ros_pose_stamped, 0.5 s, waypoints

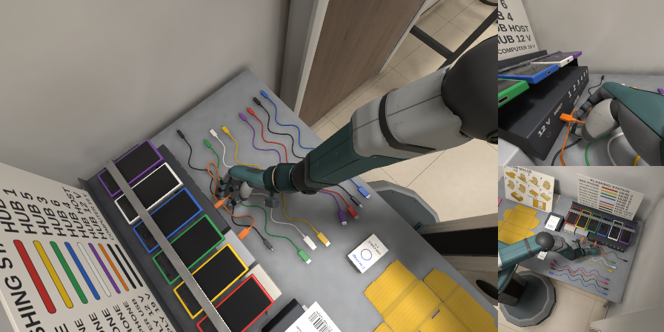R 484 512 37, -3 74 -67, 100 4 0, 7, tips 15 31 124, 16 62 125, 7 44 75. Base. Camera 319 520 719, 27 -15 -95, -61 -79 -5
pose: {position: {x: 0.4837, y: 0.5116, z: 0.0366}, orientation: {x: -0.631, y: -0.660, z: -0.281, w: 0.294}}
gripper: {position: 0.0072}
thumb: {thumb_x: 0.0149, thumb_y: 0.0309, thumb_z: 0.1240}
index: {index_x: 0.0156, index_y: 0.0625, index_z: 0.1253}
middle: {middle_x: 0.0067, middle_y: 0.0437, middle_z: 0.0746}
base: {forward: 0.0000, left: 0.0000, turn_left: 0.000}

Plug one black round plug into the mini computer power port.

pose: {position: {x: 0.4832, y: 0.4997, z: 0.0625}, orientation: {x: -0.635, y: -0.658, z: -0.282, w: 0.292}}
gripper: {position: 0.0011}
thumb: {thumb_x: 0.0149, thumb_y: 0.0349, thumb_z: 0.1240}
index: {index_x: 0.0156, index_y: 0.0584, index_z: 0.1253}
middle: {middle_x: 0.0066, middle_y: 0.0437, middle_z: 0.0748}
